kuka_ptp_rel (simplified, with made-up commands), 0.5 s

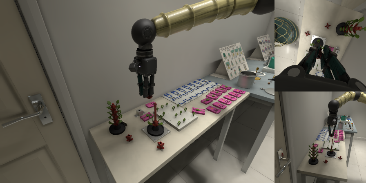R joints 109 9 71 81 -69 -78 -19, 779 152 248, -1 0 -100, 100 -6 -1, 14. Torso joints 663. Camera 400 473 506, 72 -52 -46, -61 -79 -7

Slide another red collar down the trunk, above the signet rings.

PTP_REL {A1 -0.72, A2 0.56, A3 -1.07, A4 0.42, A5 -0.49, A6 1.39, A7 -1.04}
GRIP(0.4)
